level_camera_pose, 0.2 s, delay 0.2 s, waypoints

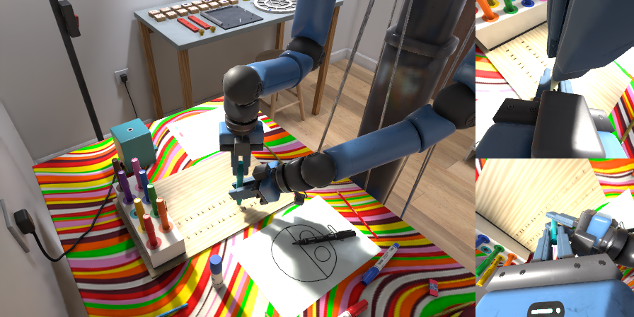R 8 568 590, -1 100 0, 100 1 5, 15. L 0 648 592, -80 56 24, 29 1 96, 18. Base. Camera 711, 0 67 74, 100 0 0
R502642398499600500600501505015 L500662398420556524529501596018 B500500500

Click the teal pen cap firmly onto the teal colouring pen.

R502639398500600500600500505000 L500664398421557523528500596000
